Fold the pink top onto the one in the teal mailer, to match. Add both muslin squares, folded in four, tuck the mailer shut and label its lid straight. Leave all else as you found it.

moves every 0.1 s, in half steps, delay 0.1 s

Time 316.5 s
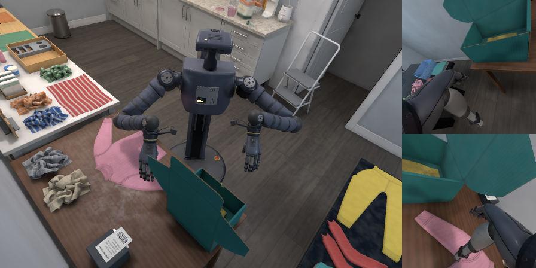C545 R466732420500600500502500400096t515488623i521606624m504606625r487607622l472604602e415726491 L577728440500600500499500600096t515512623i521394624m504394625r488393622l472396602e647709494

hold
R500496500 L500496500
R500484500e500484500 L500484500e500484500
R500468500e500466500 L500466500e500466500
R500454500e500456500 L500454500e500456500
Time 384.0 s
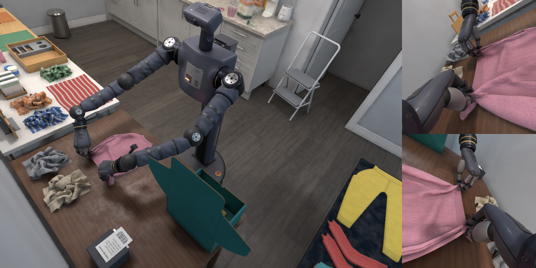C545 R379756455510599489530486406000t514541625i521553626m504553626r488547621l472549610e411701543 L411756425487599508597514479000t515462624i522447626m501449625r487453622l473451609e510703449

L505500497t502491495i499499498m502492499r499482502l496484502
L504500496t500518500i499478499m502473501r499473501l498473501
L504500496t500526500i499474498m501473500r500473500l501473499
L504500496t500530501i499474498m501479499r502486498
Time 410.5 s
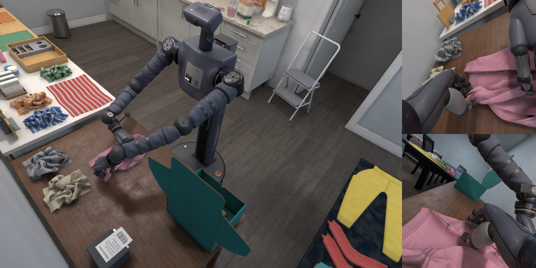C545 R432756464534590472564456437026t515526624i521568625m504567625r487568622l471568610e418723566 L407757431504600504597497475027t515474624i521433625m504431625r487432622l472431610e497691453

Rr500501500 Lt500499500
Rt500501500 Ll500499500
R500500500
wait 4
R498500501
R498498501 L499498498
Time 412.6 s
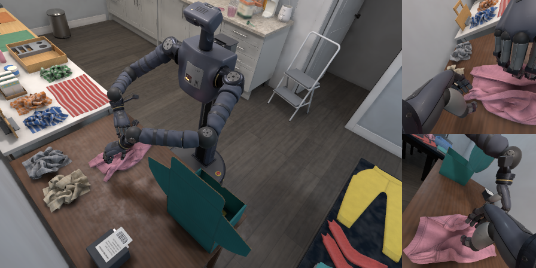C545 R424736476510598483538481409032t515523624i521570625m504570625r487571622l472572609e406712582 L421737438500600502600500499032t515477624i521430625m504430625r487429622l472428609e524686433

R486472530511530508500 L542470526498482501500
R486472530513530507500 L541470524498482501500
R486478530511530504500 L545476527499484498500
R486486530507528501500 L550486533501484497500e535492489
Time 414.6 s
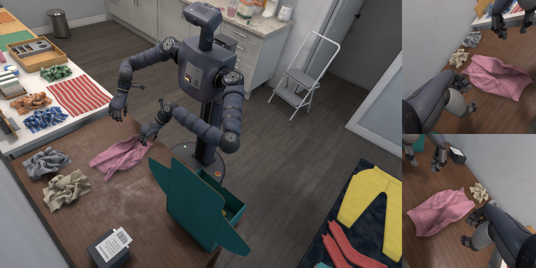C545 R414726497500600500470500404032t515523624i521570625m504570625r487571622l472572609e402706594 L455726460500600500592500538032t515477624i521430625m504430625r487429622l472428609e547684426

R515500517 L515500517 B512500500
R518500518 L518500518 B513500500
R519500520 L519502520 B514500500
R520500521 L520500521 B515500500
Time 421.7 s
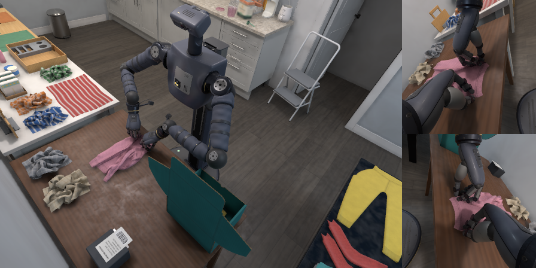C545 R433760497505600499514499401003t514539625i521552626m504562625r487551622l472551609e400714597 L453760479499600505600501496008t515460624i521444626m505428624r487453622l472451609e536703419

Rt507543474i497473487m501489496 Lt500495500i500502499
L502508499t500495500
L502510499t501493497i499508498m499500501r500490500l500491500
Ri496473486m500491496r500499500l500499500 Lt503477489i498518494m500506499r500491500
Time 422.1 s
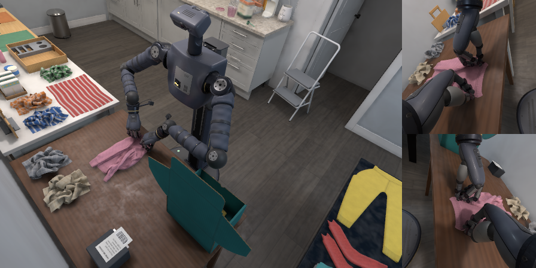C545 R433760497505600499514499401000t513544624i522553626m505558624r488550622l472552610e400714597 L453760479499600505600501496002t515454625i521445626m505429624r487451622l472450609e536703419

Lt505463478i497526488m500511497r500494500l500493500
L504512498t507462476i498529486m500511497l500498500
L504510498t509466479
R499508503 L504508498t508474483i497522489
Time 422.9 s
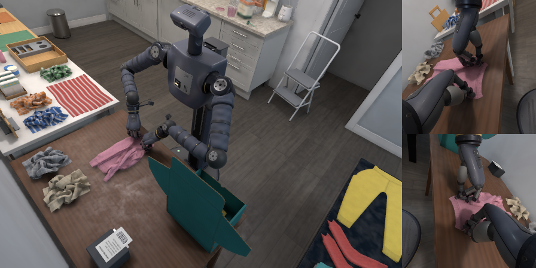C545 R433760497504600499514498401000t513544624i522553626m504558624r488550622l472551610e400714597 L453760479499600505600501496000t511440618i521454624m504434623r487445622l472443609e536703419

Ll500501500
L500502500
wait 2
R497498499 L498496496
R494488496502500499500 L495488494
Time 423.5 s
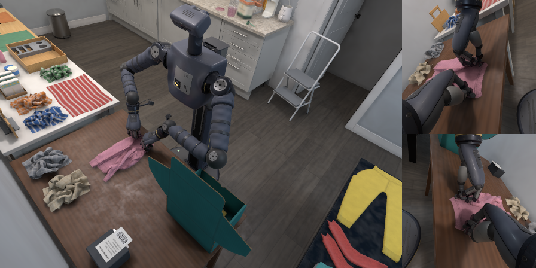C545 R433759497504600499514499401000t513544624i522553626m504558624r488550622l472551610e400714597 L453760479499600505600501496000t511440618i521456623m504434623r487445622l472444609e536703419

R492482493 L492482493501500497500
R492480493502500499500 L492478493
R493474490 L490472489
R487464484502502499500 L489464483
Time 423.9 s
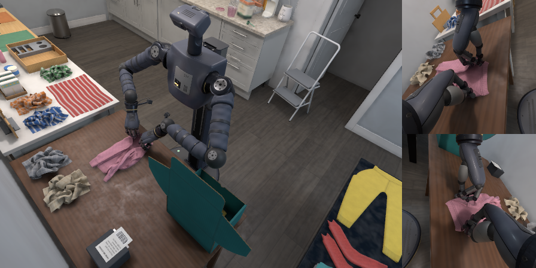C545 R431756496505600501514500401000t513544624i522553626m504558624r488550622l472551610e399713595 L452756477501600505600500496000t511440618i521456623m504434623r487445622l472444609e535701418

R486460480 L487458479
R486458480 L487458479
R483460479 L485462479502498499500t508485489i498512493m501505499
R480466479503498496500 L479466477503498496500t506492495i499508495m500503500
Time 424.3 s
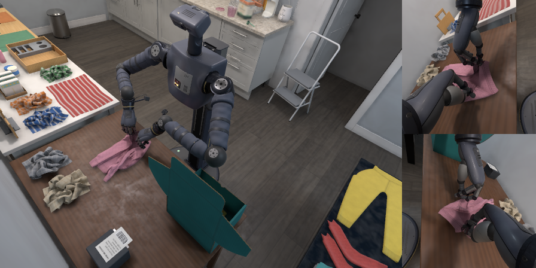C545 R427746491505600501513500401000t513544624i522553626m504558624r488550622l472551610e395711589 L448746472501600506600500496000t511439618i521456623m504433624r487445622l472444609e534694415

R478470475504500496500 L478470475504500496500t505500501i500503497m500500501e487466488
R476470474504500496500 L478470473504500496500t503508505i500497500m500498501
R476470474504500496500 L478470473504500496500t501513507i500494502m500497501
R477470476504500496500 L478470475505500497500i500495500
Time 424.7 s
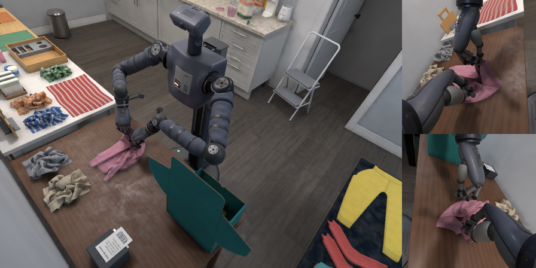C545 R423740487509600504514503401000t513544624i522553626m504558624r488550622l472551610e392710584 L444740467504600508600497497000t512442620i522455622m504432625r487445622l472444609e531689413

R485478483 L484476481504500498500i501497500m500499500r500501500
R494490492502500499500
hold
Lt502505502
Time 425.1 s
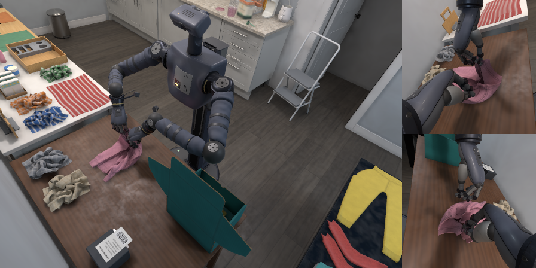C545 R420736484510599506514505401000t513544624i522553626m504558624r488550622l472551610e391708579 L442737464505599510600495496000t511448623i522454621m504430625r487446622l472444609e530685412

hold
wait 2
L500502500i501498502
Lt501505502
Li501498501
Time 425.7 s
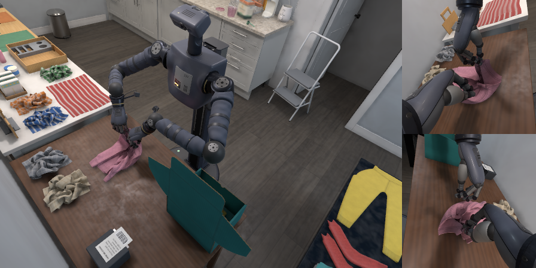C545 R420737484510599506514505401000t513544624i522553626m504558624r488550622l472551610e391708579 L442737465505599510600495496000t511450623i523453623m504430625r487446622l472444609e530686413

Lt501504501
hold
hold
R514518515497500504500 L518500509497500504500t501505502i501498501r500498500l500498500
R530538532494500505500 L536500518494500505500t501517504i501486503m500496500r500489501l499490501
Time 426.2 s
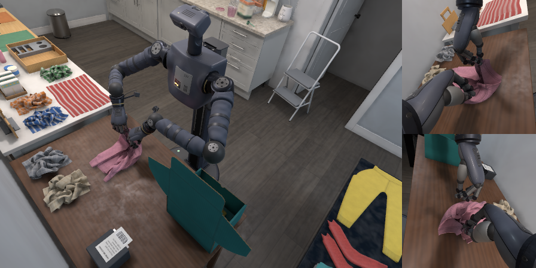C545 R420737484510599506514504401000t513544624i522553626m504558624r488550622l472551610e391709580 L442737465505599510600496496000t511450623i523453622m504430625r487446622l472444609e531686413

R536544540492500506500 L542500521494500505500t501525503i502474502m500491500r500481501l499482501
R535542538492500506500 L540500522494500505500t502526501i499476500m500490500r500478500l500481501
R527540531 L534506519t502521499i499480499l500487500
R519538524 L526510516t501515498i498489500r500491499l501490499
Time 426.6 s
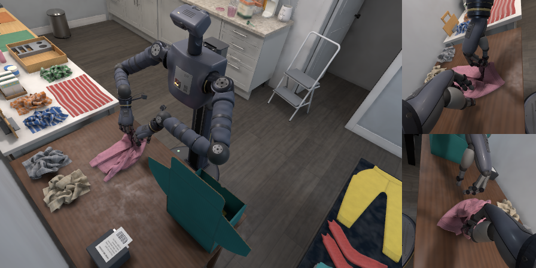C545 R427745491506600501514500401000t513544624i522553626m504558624r488550622l472551610e395711589 L450737469501600506600499497031t512472627i525431624m504423625r487428623l471427611e536688413

R517538521 L523514515t501508499
R516536519 L522512516i499498501l501496499
R511526517 L516510514
R505516511 L509508509i499500500e502500499
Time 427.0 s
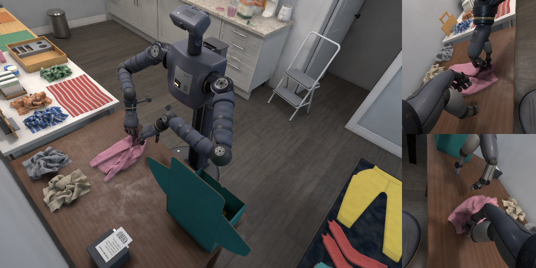C545 R431754496506600501514500401000t513544624i522553626m504558624r488550622l472551610e398712596 L455740472501600506600500497052t514487625i523419625m504420625r487420622l472417610e539691414

R504512507 L505508506t501500499i498500500
R503512505 L504506504
R504512507 L505506506
R505510506 L505506506
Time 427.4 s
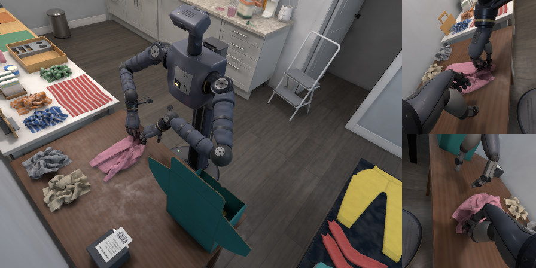C545 R432757498505600501514500401000t513544624i522553626m504558624r488550622l472551610e399713597 L456741474501600506600500497052t514487625i521419625m504420625r487419622l472417609e539691414

hold
R501502502 L501502502
hold
R500500500
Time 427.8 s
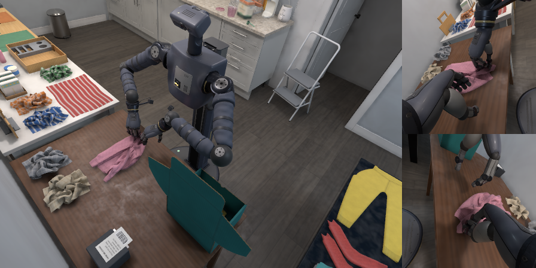C545 R432758499505600501514500401000t513544623i522553626m504558624r488550622l472551610e399713598 L457742474501600506600500497052t515487624i521419625m504420625r487419622l472417609e539692414

L498500501500502500500t500497500i500503500m500503500r500503500l500503500
R501498502493500499500 L491508505499510503500t500495500i500505500m500505500r500505500l500504500
R499498503483498497500 L479516508501520506500l500504500
R498498505479498497500 L476518510501524506500t501491499i500504500m500502500l500503500
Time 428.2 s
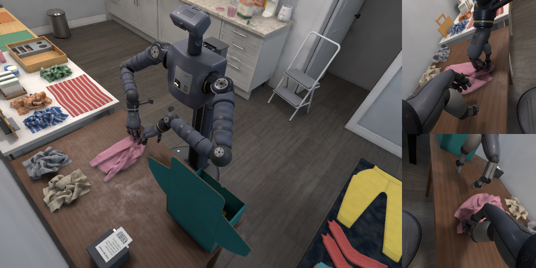C545 R433758499506600497514496401000t513544623i522553626m504558624r488550622l472551610e400712599 L456743475500600505600501491046t515484624i521423625m504423625r487423622l472420609e539692414

R498498505479498497500 L474518511501524506500t500499500i500501500m500501500
R497498504479496497500 L474518511501524506500t501490499i500505500m500503500
R497500504479496497500 L476520510501524506500t500503500i501500500m500501500
R497500504478496496500 L478524509500516504500
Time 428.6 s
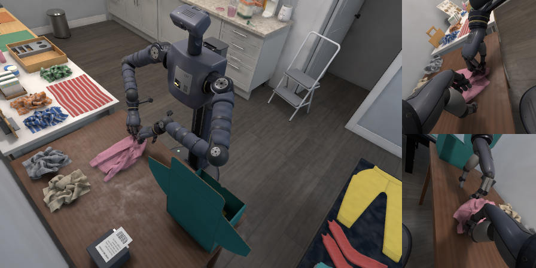C545 R432757499508598481516480403000t513544623i522553626m504558624r488550622l472551610e401708607 L450747478496600507596505473035t515477624i521427625m504426625r487424622l472422609e536692414

R500500504475494495500 L480526510500508500500m500499500
R498500505475494495500 L483528511499506498500
R498502505477494494500 L482528509
R498500501485496496500 L489524505500502500500
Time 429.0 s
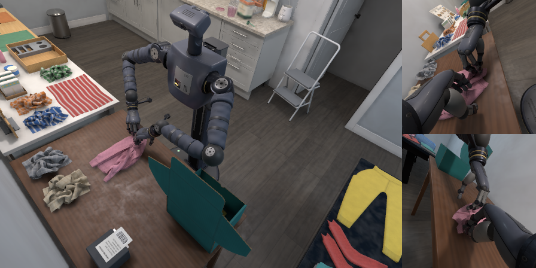C545 R432757499514592462519460410000t513544623i522552626m504558624r488550622l472551610e400701613 L445754480497600507594505466041t515482624i521425625m504425625r487424622l472422609e530695416

L496518502
L500516500
L502516499
L502516499
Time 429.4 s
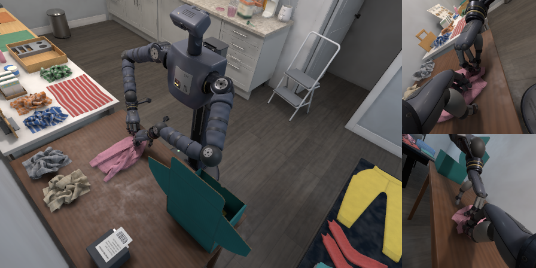C545 R432757499514591460520458411000t513544623i522552626m504558624r488550622l472551610e400701613 L445758480496600507594506465042t515482624i521425625m504425625r487424622l472422609e529697417

L500514500e498500501
L500510500
hold
hold
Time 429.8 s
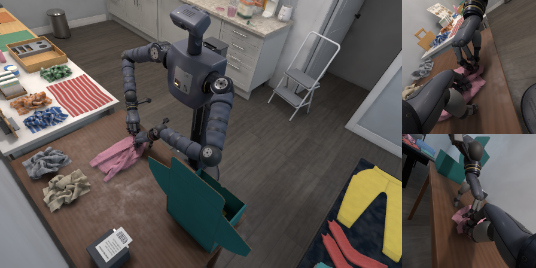C545 R432757499514591460520458411000t513544623i522552626m504558624r488550622l472551610e400701613 L445760480496600507594506466041t515482624i521425625m504426625r487424622l472422609e529697417

Lm500499501
hold
L500502500
L500504500
L500506500
Lm500498500
L500506500
Lt500500501
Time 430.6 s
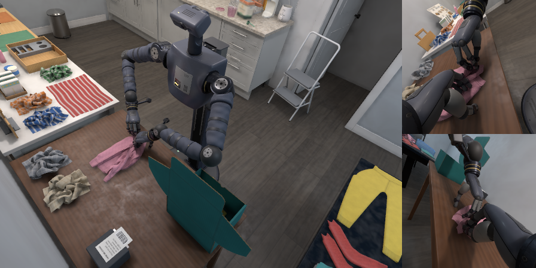C545 R432757499514591460520458411000t513544623i522552626m504558624r488550622l472551610e400701613 L445760480496600507594506466042t515482624i521425625m504425625r487424622l472422609e529697417

Lt500499501m501498501
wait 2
Lm500498501
L501508502t500496500i500502501m500502501r500504500l500503500
Lt500494500i500504501m499504501r500505500l500504500
Li500504500m499505500r500505500l500504500
L498506501t500494500i500507500m500506500r500505500l500505500
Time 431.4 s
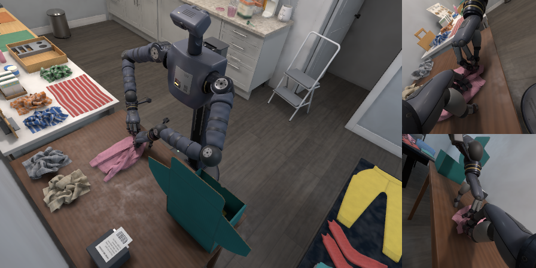C545 R432757499514591460520458411000t513544623i522552626m504558624r488550622l472551610e400701613 L445760480496600506594506466037t515479625i521428626m504427626r487428622l472426609e529697417

L500506500t500494500i500507500m500506500r500505500l500505500
R500500500 Lt500494500m500505500r500505500l500505500
Lt500494500i500507500m500505500r500505500l500505500
Lt500493499i500507499m500505500r500505500l500506500
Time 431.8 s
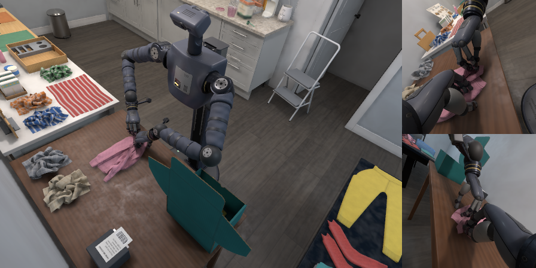C545 R432757499514591460520458411000t513544623i522552626m504558624r488550622l472551610e400701613 L444760480496600507594506465025t515474625i521435626m504433625r487434622l472431609e529697417

Lt500493499i500507499m500505500r500505500l500506500
Lt500494499i500506499m500504500r500505500l500506500
L502506499t500496500i500504500m500504501r500505500l501506500
R500500500 L502508499t500496500i499504500m500503501r500505500l501506500
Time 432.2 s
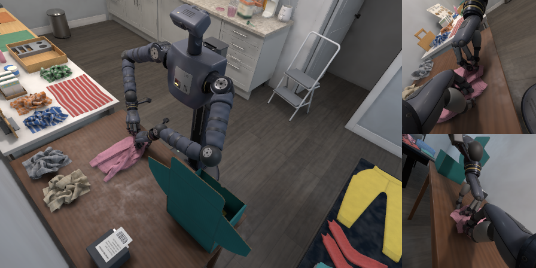C545 R432757499514591460520458411000t513544623i522552626m504558624r488550622l472551610e400701613 L444760480496600507594506465011t515467624i522443625m504439624r487440622l472439609e529698417

Lt500496500i499504500m500504501r500506500l500506500
Lt500495500i500505500m500499501r500506500l500506500
Lt500495500i500505500r500506500l500506500
L504510498t500494500i500505500r500506500l500506500
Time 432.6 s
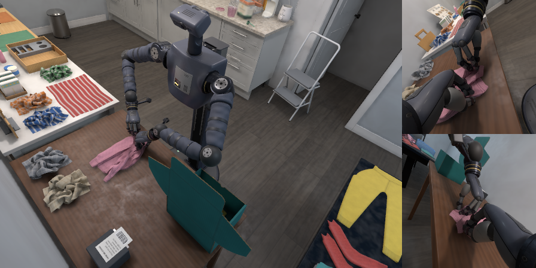C545 R432757499514591460520458411000t513544623i522552626m504558624r488550622l472551610e400701613 L444760480496600507594506465005t515464625i521447626m504442625r487447622l472446610e529698417

Lt500493500i500506499r500505499
L502510499t500492499i500506498
Lt500490497i499507498m500501500r501501499l501499499
Lt502474489i498516494m500505498
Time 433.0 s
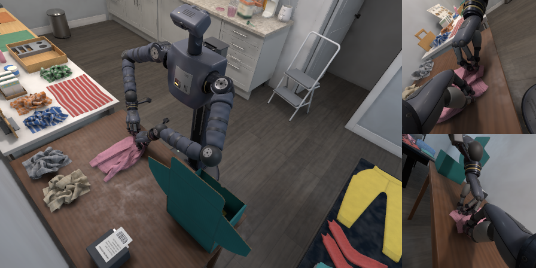C545 R432757499514591460520458411000t513544623i522552626m504558624r488550622l472551610e400701613 L444760480496600507594506465002t515462626i522448626m504441625r487452622l472451610e529698417

L502510499t505460478i497524489m500510496
L502508499t506455472i496526486m501511495r500501500
Lt506455473
L499508498i496527486l500501501
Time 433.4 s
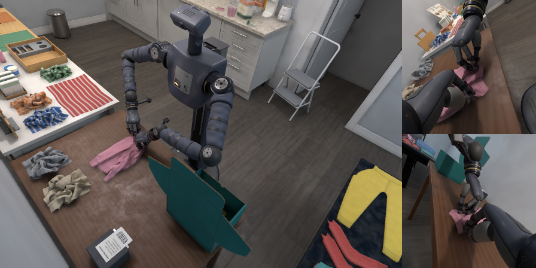C545 R432757499514591460520458411000t513544623i522552626m504558624r488550622l472551610e400701613 L444760480496600507594506465000t514459625i522449626m504445623r488452621l473450609e529698417

hold
L498510501
hold
L498508501
hold
L496508500
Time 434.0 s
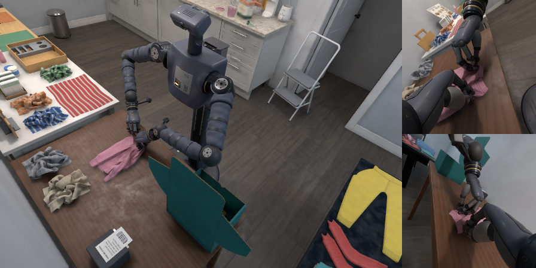C545 R432757499514591460520458411000t513544623i522552626m504558624r488550622l472551610e400701613 L444760481496600507594506466000t514458624i522448626m505444623r488452621l473451610e529698417

hold
L496508502
hold
hold
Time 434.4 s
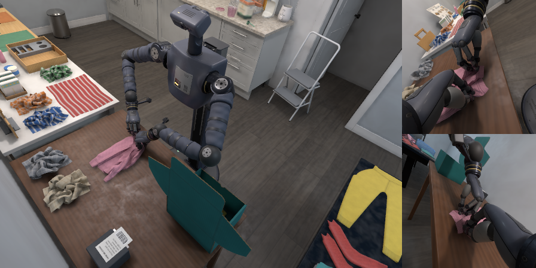C545 R432757499514591460520458411000t513544623i522552626m504558624r488550622l472551610e400701613 L444760481496600507594506466000t514458624i522448626m505444623r488452621l473451610e528698418

L498506501
L496506502
L496508502
L496508502
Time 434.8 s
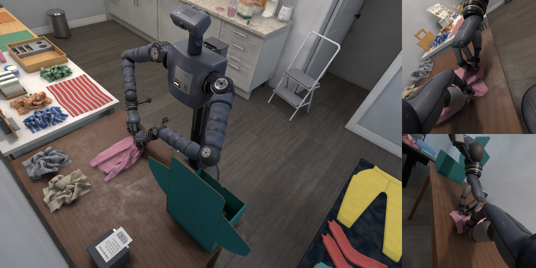C545 R432757499514591460520458411000t513544623i522552626m504558624r488550622l472551610e400701613 L443760481496600507594506466000t514458624i522448626m505444623r488452621l473451610e528698418

hold
L498506501
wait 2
R499498498507500501500 L504500498499496498500
R498496496517502503500 L507494496499492498500
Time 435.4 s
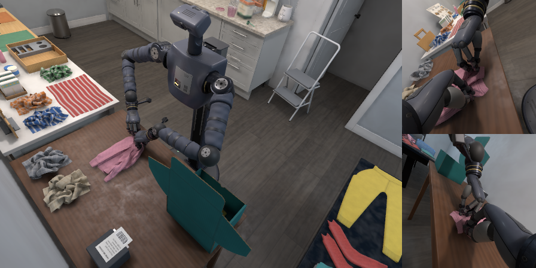C545 R432757499514591461520459411000t513544623i522552626m504558624r488550622l472551610e400701613 L443760481496600507594506466000t514458624i522448626m505444623r488452621l473451610e527698418

R497494495522504504500 L508490494502490499500
R498494496522504504500 L510486493502490499500
R498492496522504504500 L512488489499488498500t508460475
R497492495522506504500 L517490485498484496500
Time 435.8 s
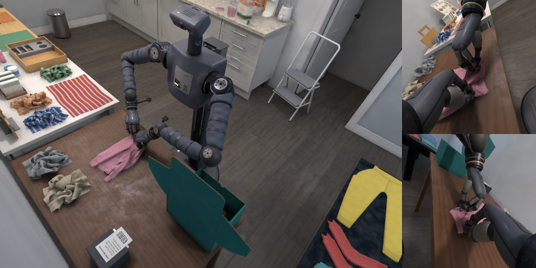C545 R431756499510596476519474405000t513544623i522552626m504558624r488550622l472551610e399704609 L445757480497600507596505473000t513456624i522448626m505444624r488452622l473451610e531699417

R498492492522506504500 L521490483499482494500
R498492492524504503500 L521490483500482496500
R498492492524504503500 L520490481498482496500
R499492494521504503500 L518492482497482495500
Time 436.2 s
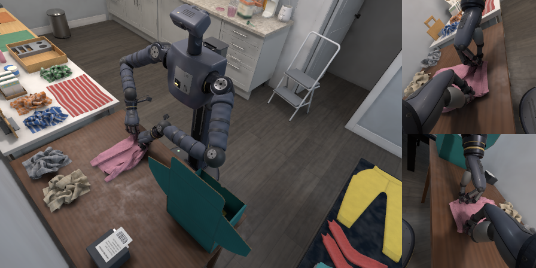C545 R430755498507599493516492402000t513545623i522553626m504558624r488550622l472551610e398709600 L449755476499600506599502486000t513456624i522448626m505444624r487452622l473451610e535699417

R498496496513502503500 L511496490
hold
hold
R501500502
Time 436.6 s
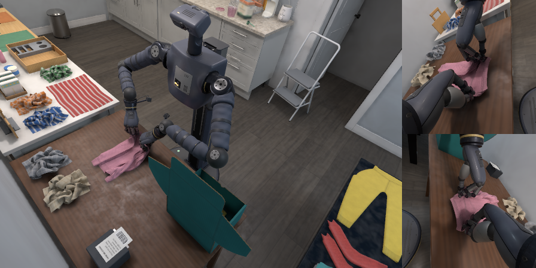C545 R430754498506600500514499401000t513545623i522553626m504558624r488550622l472551610e397710597 L451755474501600505600499492000t513456624i522448626m505444624r487452622l473451610e536699417

L502500499500498500500
hold
hold
hold
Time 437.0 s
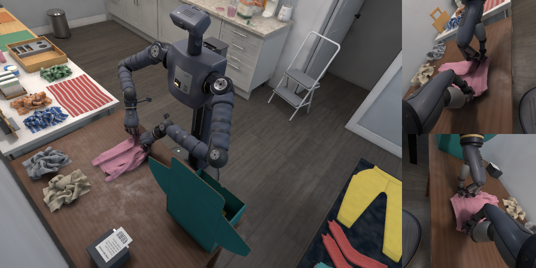C545 R430754498506600500514499401000t513545623i522553626m504558624r488550622l472551610e397710597 L451755474501600505600499493000t513456624i522448626m505444624r487452622l473451610e537699417

R493484490502502499500 L492480493502498499500
R486466480504502498500 L486462485504496498500
R480460474505500497500 L483456479504496498500
R480462474505500497500 L483458479503494496500
